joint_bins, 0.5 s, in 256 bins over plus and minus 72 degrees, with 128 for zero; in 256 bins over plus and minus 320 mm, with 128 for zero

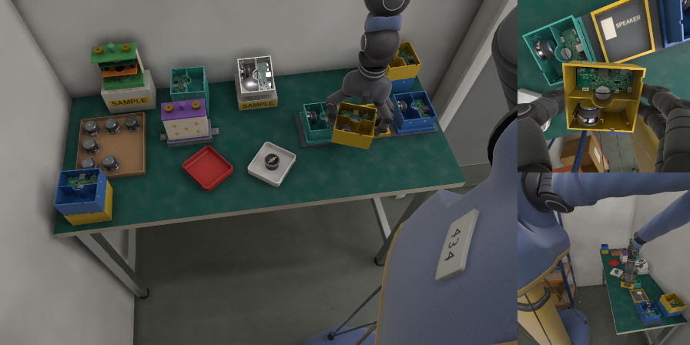R joints 55 106 -101 134 -48 -23 -73, 236 -591 129, 1 0 -100, -100 -2 -1, 95, tips 0 -61 177, 15 56 178, -15 56 178. Torso joints 891. Base. Camera 286 126 980, 15 -50 -85, -96 -27 -1

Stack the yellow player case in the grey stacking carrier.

132 136 127 118 128 140 200 133 128 128 128 128 128 128 128 128 128 128 128 128 128
